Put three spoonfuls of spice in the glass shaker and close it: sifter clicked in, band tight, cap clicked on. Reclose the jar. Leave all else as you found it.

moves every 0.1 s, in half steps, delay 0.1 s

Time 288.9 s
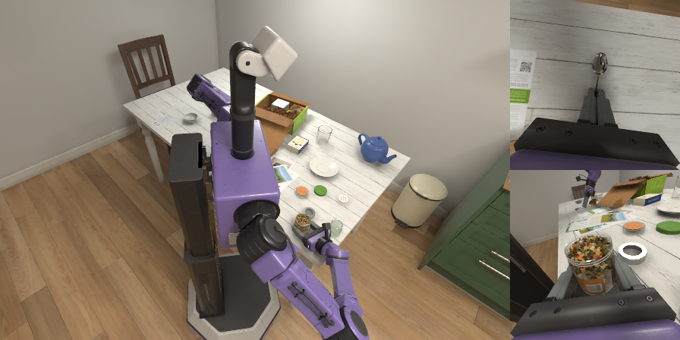C544 R557735411452528583587500550063e561677295 L465738543460585466436500577006e446635513

R504468464497522495500 L527442443494534490500
R508474446494528492500 L568444435489552485500
R511486435492534490500 L605450433486570482500e516464504
R516494430490538490500 L626458434482584480500
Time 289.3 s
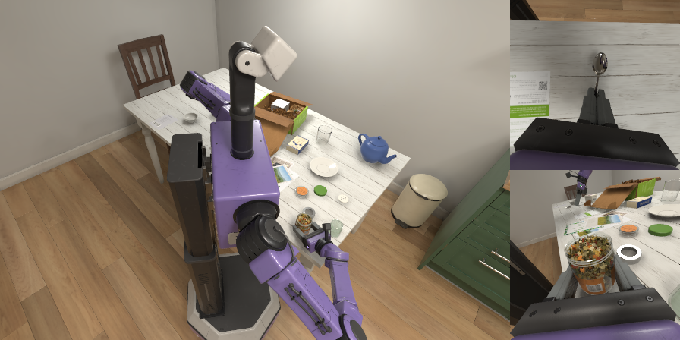C544 R557730407461530587591499542063e557674289 L467730536459586470447504585006e443630509

R527502434490542490500 L635462436478596479500
R542506442488544491500 L639466439474606478500
R559508456488544491500 L641466439472614477500
R573508469487544493500 L643468440470620479500
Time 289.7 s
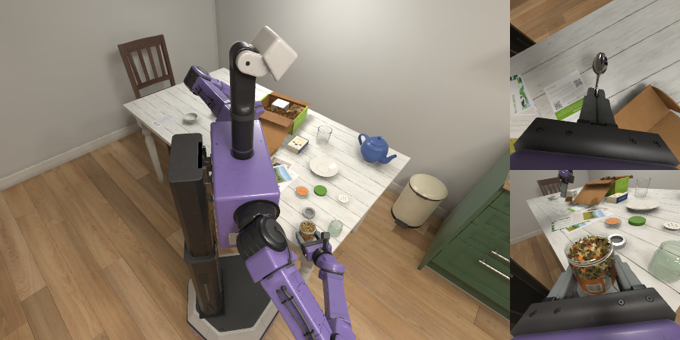C544 R562730396485538591598495519063e546666276 L490723525456588483501519598006e450627514

R582508484487542493500 L641470437469626481500e574514554
R583506494487540493500 L637470437469630483500e582520553
R580506502489534493500 L630470431469632485500e585524550
R570504506491528496500 L625470426468634487500e588534546
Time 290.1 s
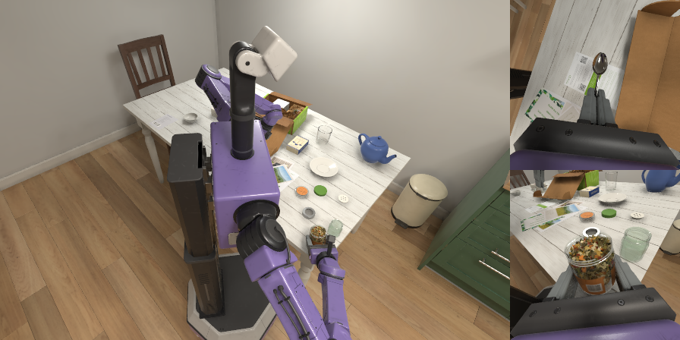C544 R574732393506545589600492497063e546664276 L511718516459591498563530571006e462629522

R556502506495520497500 L618472420468634489500e589542543
R540502505496514499500 L615472417467634491500e594548538
R522500503 L608470412468634495500
L603470406470636495500
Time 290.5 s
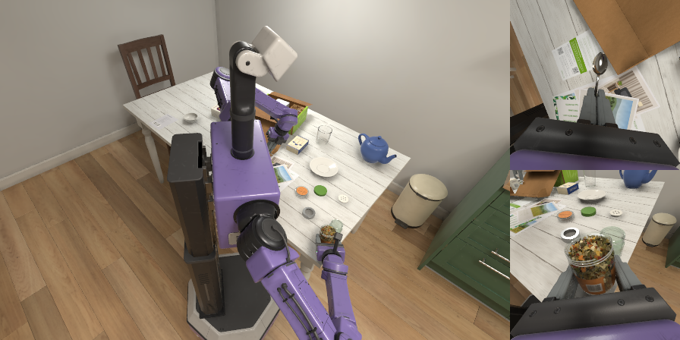C544 R583732394517547586599490486063e551662278 L530714504467594509594533506006e476636528

L597470399472638498500
L592470394472638498500
L587470386473638500500
R500500500 L582468381475638503500
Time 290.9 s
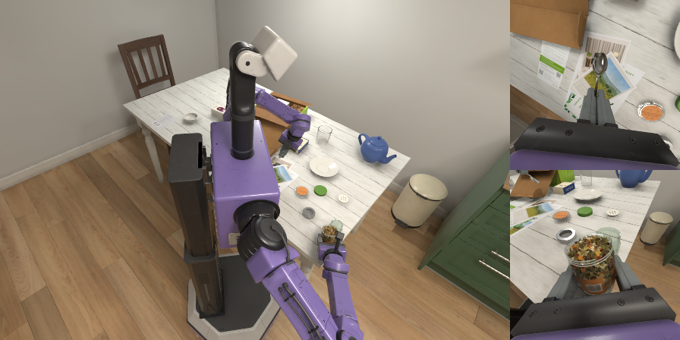C544 R583732394518548586598490485063e551662278 L545709488477596515573527437006e494648531

L576468374477638503500
L569468368479638503500
L564468363479636503500e644528450
L559468357481636504500e646518436
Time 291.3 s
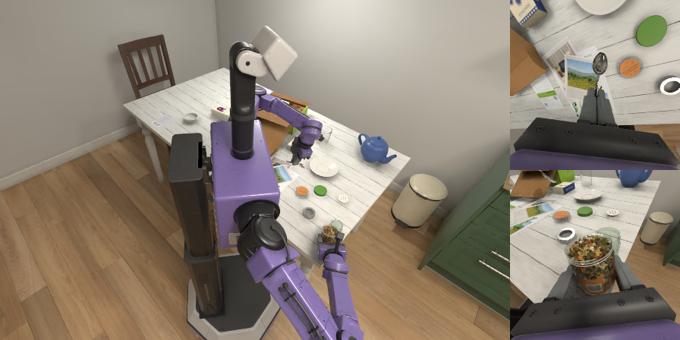C544 R583732394518548586598490485063e551662278 L557704469487598516510518402006e516655526

L556470353483632504500
L554470350483628504500
L553472348485620505500
L551476347487612505500
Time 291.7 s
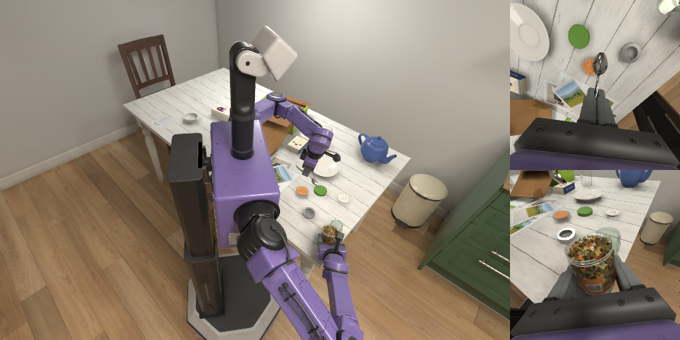C544 R583732394518548586598490485063e551662278 L564700449495599514451510414006e533656517

L551482347487600505500e607488389
L547492355489588504500e591492389
L540510378491568502500e567506404
L530528404494548501500
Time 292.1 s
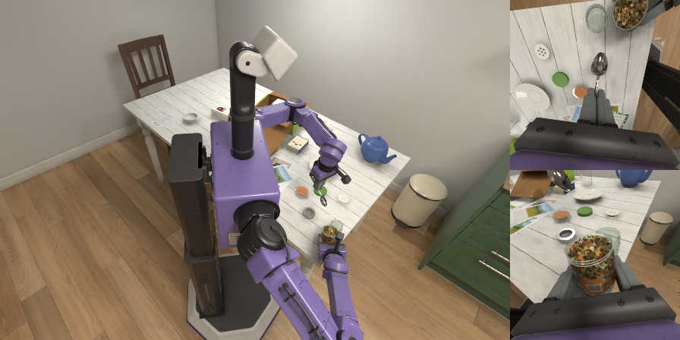C544 R583732394518548586598490485063e551662278 L573697423498600510409503458006e554653497

L520542439494528501500
L512546464
L505534485
hold
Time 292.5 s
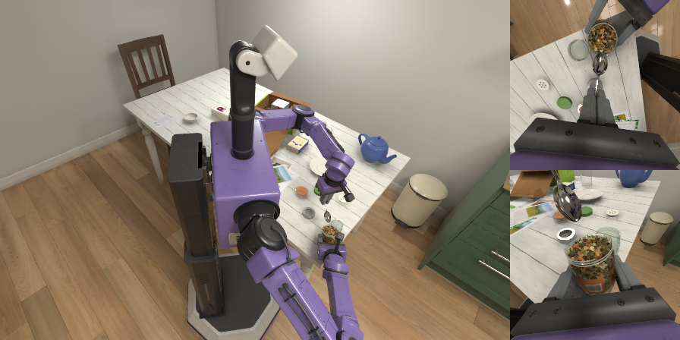C544 R583732394518548586598490485063e551662279 L576702413500600508404502474006e557656490

hold
hold
hold
L501508494500500498500
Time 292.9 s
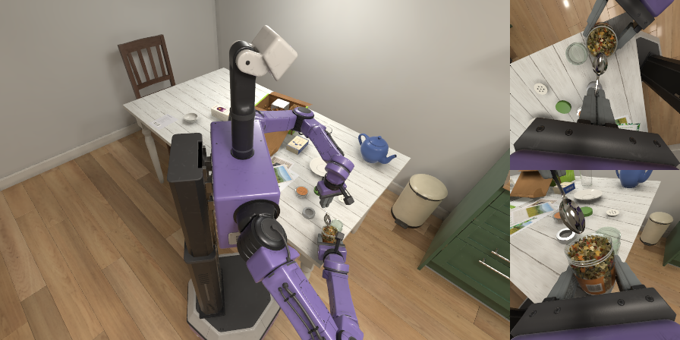C544 R583732394518548586598490485063e551662279 L576704413500600507404501474006e557657490

L505518489
L506528483499502496500
L507532477
L510536476495502495500
